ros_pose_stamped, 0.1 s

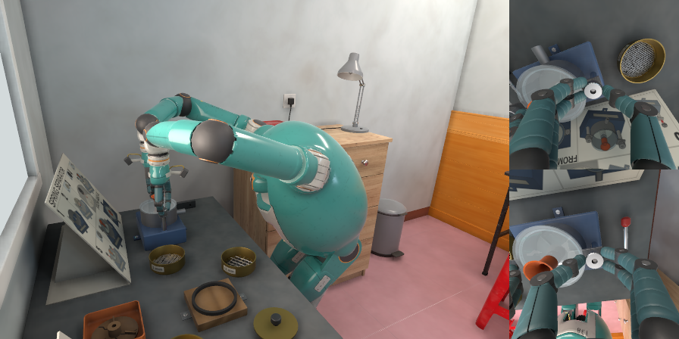R 511 -94 909, 0 0 -100, 5 -100 0, 22, tips 0 -21 146, 12 18 146, -12 20 146. L 487 57 910, 0 0 -100, 24 97 0, 21, tips 0 20 146, 12 -18 147, -12 -18 147. Base. Camera 500 985 1348, -30 -90 -33, -95 31 2
right_pose: {position: {x: 0.5113, y: -0.0938, z: 0.9091}, orientation: {x: -1.000, y: -0.025, z: 0.000, w: 0.001}}
right_gripper: {position: 0.0221}
right_thumb: {thumb_x: 0.0000, thumb_y: -0.0206, thumb_z: 0.1457}
right_index: {index_x: 0.0115, index_y: 0.0176, index_z: 0.1459}
right_middle: {middle_x: -0.0115, middle_y: 0.0196, middle_z: 0.1463}
left_pose: {position: {x: 0.4870, y: 0.0570, z: 0.9096}, orientation: {x: 0.119, y: 0.993, z: 0.000, w: 0.000}}
left_gripper: {position: 0.0210}
left_thumb: {thumb_x: 0.0000, thumb_y: 0.0197, thumb_z: 0.1456}
left_index: {index_x: 0.0115, index_y: -0.0183, index_z: 0.1466}
left_middle: {middle_x: -0.0115, middle_y: -0.0185, middle_z: 0.1467}
base: {forward: 0.0000, left: 0.0000, turn_left: 0.000}

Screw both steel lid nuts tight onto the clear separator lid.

right_pose: {position: {x: 0.5106, y: -0.0946, z: 0.9086}, orientation: {x: -0.985, y: -0.172, z: 0.000, w: 0.001}}
right_gripper: {position: 0.0281}
right_thumb: {thumb_x: 0.0000, thumb_y: -0.0236, thumb_z: 0.1452}
right_index: {index_x: 0.0115, index_y: 0.0204, index_z: 0.1458}
right_middle: {middle_x: -0.0115, middle_y: 0.0224, middle_z: 0.1463}
left_pose: {position: {x: 0.4874, y: 0.0567, z: 0.9096}, orientation: {x: 0.264, y: 0.965, z: -0.002, w: -0.001}}
left_gripper: {position: 0.0024}
left_thumb: {thumb_x: 0.0000, thumb_y: -0.0039, thumb_z: 0.1340}
left_index: {index_x: 0.0115, index_y: -0.0008, index_z: 0.1390}
left_middle: {middle_x: -0.0115, middle_y: -0.0009, middle_z: 0.1392}
base: {forward: 0.0001, left: 0.0000, turn_left: 0.000}
